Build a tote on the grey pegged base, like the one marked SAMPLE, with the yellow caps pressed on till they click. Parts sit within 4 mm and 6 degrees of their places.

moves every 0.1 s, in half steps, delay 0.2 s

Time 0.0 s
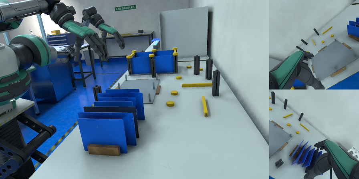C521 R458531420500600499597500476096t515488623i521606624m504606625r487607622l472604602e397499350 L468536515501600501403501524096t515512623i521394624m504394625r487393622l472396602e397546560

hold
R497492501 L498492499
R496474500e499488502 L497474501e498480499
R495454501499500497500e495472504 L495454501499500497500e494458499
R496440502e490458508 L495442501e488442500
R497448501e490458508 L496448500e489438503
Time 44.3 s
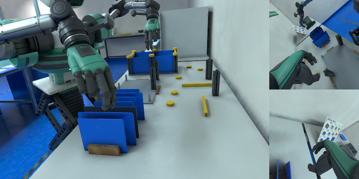C521 R476546352500600500554500416042t515518625i524575625m506576626r490540566l479539560e377508373 L521537492502600500519499598035t515479624i524428625m506428625r490460566l479461560e484484585

L567504505501468505500e536558503
L581510502500462507500e544570496
R500500500500502500500 L590516498503456511500e553576485
L598524489504450512500e561580471
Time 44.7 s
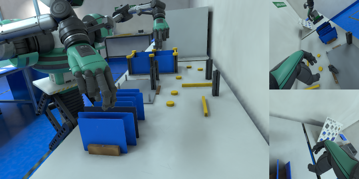C521 R476546352500600500554500416042t515518625i524575625m506576626r490540566l479539560e377508373 L534537493497600500499500600035t515479624i524428625m506428625r490460566l479461560e491496586

L600528476506446513500e564574459
L600532465509444512500
L599532452512440512500e571564428
L597526439512436507500e569548413
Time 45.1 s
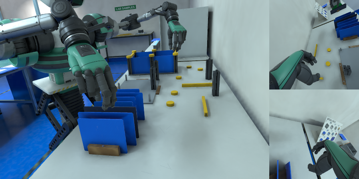C521 R476546352500600500553500415042t515518625i524575625m506576626r490540566l479539560e377508373 L554543489487599500463495593035t515479624i524428625m506428625r490460566l479461560e505511578

L591518431512436503500e562532404
L582508426513438498500e553520399
L571496424511438493500e546508397
L564484424510442487500e537496399
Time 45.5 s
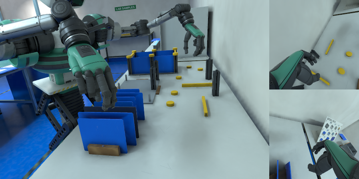C521 R477546352500600500553500415042t515518625i524575625m506576626r490540566l479539560e377508373 L572547476481598501428485567035t515479624i524428625m506428625r490460566l479461560e517519559

L556474431508446484500e529488405
L546464439507452481500e519480418
L535460449503458479500e513478428
L526464460502468480500e506478448
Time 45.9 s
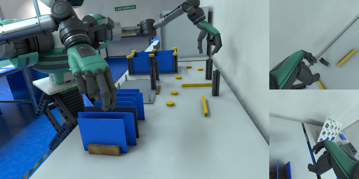C521 R477546352500600500553500415042t515518625i524575625m506576626r490540566l479539560e377508373 L585542462489599501407490534035t515479624i524428625m506428625r490460566l479461560e524517539

L516470473499478486500
L509482485501486491500
L504490493
hold
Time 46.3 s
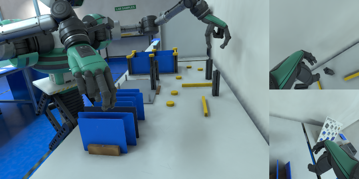C521 R476546352500600500553500415042t515518625i524575625m506576626r490540566l479539560e377508373 L589536456499600501401499517035t515479624i524428625m506428625r490460566l479461560e525513531

hold
hold
R490490501 L500520500
R476482504t500504500i500497500m500496500 L500544500498500499500t500503500i500497500m500497500
R444482508t500510500i500491500m500491500 L499578502
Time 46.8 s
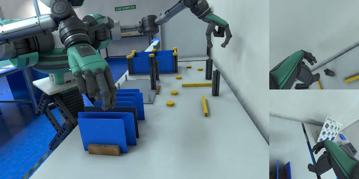C521 R476546352500600500553500415042t515518625i524575625m506576626r490540566l479539560e377508373 L589536456500600501401499516035t515479624i524428625m506428625r490460566l479461560e525514531

R411492512t500503500i500496500m500497500 L498594503
R385504513t501507499i499497500m500497499l500500499 L496584502
R380514514500498500500t500502500i500498500m500497500l501500500 L497554501
R402516511t500504500i500495500m500494500 L498526499
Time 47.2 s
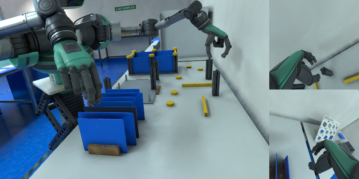C521 R463543354500600500553500415030t515524625i524569625m506570626r490540566l479539560e361509374 L589552456500600501401500516041t515481624i524425625m506425625r490460566l479461560e524520534

R434512509t500503500i500495500
R467506504t500504499i500498499m500498499
R489502503t501510498i499495499m500496498r500501498l500501498 L502500501
Rt500501500i500499500m500499500r500500501l499500500
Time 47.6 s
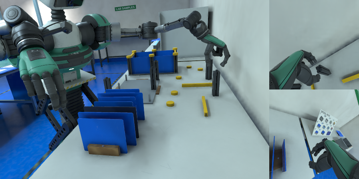C521 R446546356501600500553499415022t515528624i524565626m506565626r490540566l479539559e346511379 L589557456500600500401500516041t515481624i524425625m506425625r490460566l479461560e524522534

Rt500505499i500496500m500496499r500500499l500500499
Rt499496501i501501501m500501501r500500501l500500501
hold
R499500497r500500501l500500501
